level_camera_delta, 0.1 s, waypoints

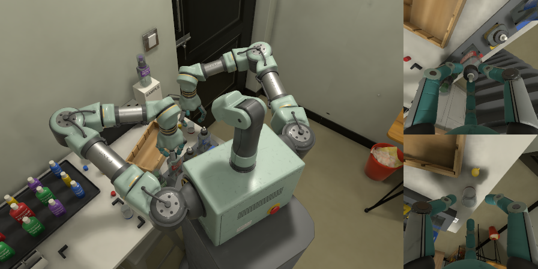R -66 977 911, 0 100 0, 61 0 79, 62, tips 0 -39 147, 34 19 147, -34 19 146. L -123 899 652, 1 100 0, 76 -1 64, 34, tips 0 25 146, 22 -12 146, -21 -12 146. Base. Camera 1958, -1 77 64, 100 2 0

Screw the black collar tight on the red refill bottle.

R500500500500501500501t500500501i500500500m500500500 L500500500499410500501t500499500i499501500m501501499
